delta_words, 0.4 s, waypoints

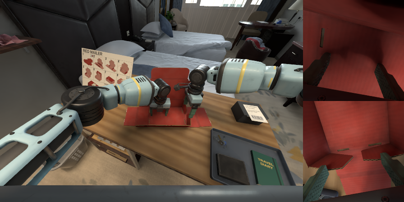R 206 444 357, 0 100 -9, -1 9 100, 93. L 46 514 374, 0 100 1, 100 0 0, 80. Base. Head 0 47. Camera 529, 0 73 69, 100 0 0

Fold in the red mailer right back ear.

R left 2 down 12 away 10 tipaway 2 close 19 L left 1 down 16 tipnear 1 open 1 B500500500
